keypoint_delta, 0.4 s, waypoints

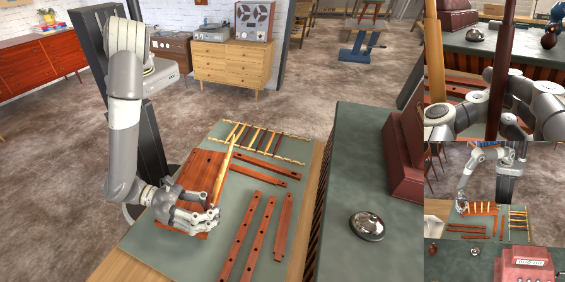R -24 551 337, 95 20 -25, -25 -2 -97, 0, tips 0 -5 172, 30 -6 172, 0 12 179, -30 -5 172. Base. Camera 1500, -3 64 77, 100 5 0

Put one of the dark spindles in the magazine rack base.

R481500486498500485495500486t500519488i500499500m500481492r500499499 B500500500
